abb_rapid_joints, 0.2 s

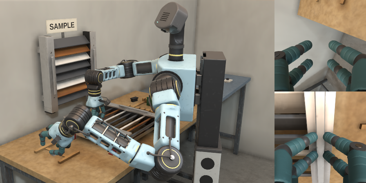R joints 77 20 -81 100 79 -96 12, 425 -14 118, 0 -1 -100, 41 91 0, 7, tips 19 -11 130, 19 12 131, -19 12 131, -19 -11 131. L joints -17 48 38 120 82 -76 -5, 458 386 190, 64 -40 -65, -71 -1 -70, 26, tips 19 21 131, 19 -21 131, -19 -21 131, -19 21 131. Torso joints 699. Base. Camera -21 1311 694, 17 -94 -29, -98 -18 1
T_ROB_R: MoveAbsJ [77.3,20.3,-81.2,99.6,78.7,-96.3,11.7], vmax, fine, tool0;
T_ROB_R: g_MoveTo 7.2;
T_ROB_R: Set_thumb [18.7,-11.3,130.2];
T_ROB_R: Set_index [18.6,12.0,130.6];
T_ROB_R: Set_middle [-18.6,12.1,130.6];
T_ROB_R: Set_ring [-18.6,-11.4,130.6];
T_ROB_L: MoveAbsJ [-17.1,48.1,37.9,119.6,82.4,-75.9,-5.0], vmax, fine, tool0;
T_ROB_L: g_MoveTo 25.5;
T_ROB_L: Set_thumb [18.6,21.0,131.3];
T_ROB_L: Set_index [18.6,-20.7,130.9];
T_ROB_L: Set_middle [-18.6,-21.1,131.2];
T_ROB_L: Set_ring [-18.6,20.6,131.4];
Set_torso [698.5];
Set_base [0.0,0.0,0.0];

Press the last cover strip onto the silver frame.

T_ROB_R: MoveAbsJ [76.4,20.5,-81.9,99.5,77.7,-95.4,11.5], vmax, fine, tool0;
T_ROB_R: g_MoveTo 0.0;
T_ROB_R: Set_thumb [18.7,11.7,117.2];
T_ROB_R: Set_index [18.6,-23.9,105.7];
T_ROB_R: Set_middle [-18.6,-23.3,106.0];
T_ROB_R: Set_ring [-18.6,23.3,106.7];
T_ROB_L: MoveAbsJ [-17.1,48.0,37.9,119.7,82.4,-75.9,-5.0], vmax, fine, tool0;
T_ROB_L: g_MoveTo 25.7;
T_ROB_L: Set_thumb [18.6,21.4,131.5];
T_ROB_L: Set_index [18.6,-21.5,130.8];
T_ROB_L: Set_middle [-18.6,-20.6,131.1];
T_ROB_L: Set_ring [-18.6,20.7,131.3];
